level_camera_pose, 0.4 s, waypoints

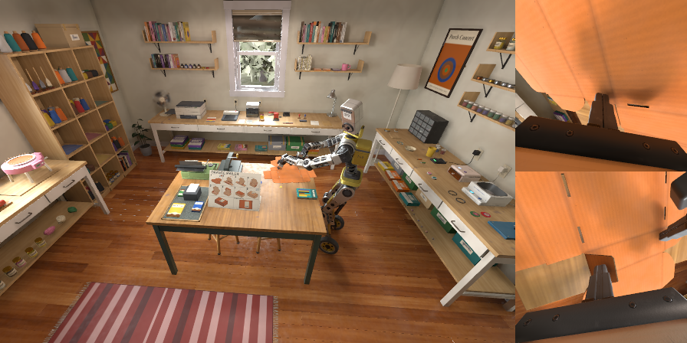R 418 1179 1867, -35 94 -2, -94 -35 -6, 0. L 223 1216 1844, -20 87 45, -43 34 -84, 0. Base. Camera 1234, 0 56 83, 100 0 0
R605795717465594498406465494000 L556804711480587545457534416000 B500500500

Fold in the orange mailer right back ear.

R594803716472596499404472493003 L556806711481587545458534416005
